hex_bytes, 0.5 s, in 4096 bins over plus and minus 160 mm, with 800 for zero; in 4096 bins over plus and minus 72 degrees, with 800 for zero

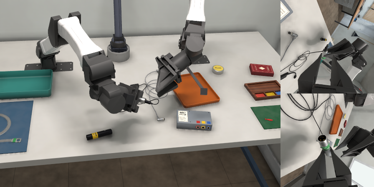R 16 715 891, 77 52 38, 27 -80 54, 19. L 92 689 897, -78 43 -44, -23 -87 -43, 32. Camera 819, 2 61 79, 100 -4 0

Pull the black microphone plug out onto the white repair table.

80A8097FC7FC803813E247F57E98828067FC7FB92C
